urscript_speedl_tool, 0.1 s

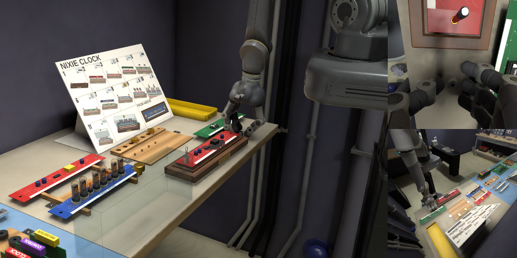R 180 513 1326, -9 99 5, -84 -10 53, 25, tips 0 -25 176, 30 23 178, 0 24 178, -30 23 178. Base. Camera 541, 1 36 93, 100 -3 0

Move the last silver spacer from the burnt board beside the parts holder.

speedl(in_tool([0.011, 0.005, -0.069, 0.00, 0.00, 0.00]), a=5)
rq_move(213)
set_thumb([0.000, 0.000, 0.000])
set_index([0.000, 0.000, 0.000])
set_middle([0.000, -0.012, 0.000])
set_ring([0.000, 0.000, 0.000])
set_base([0.000, 0.000, 0.00])
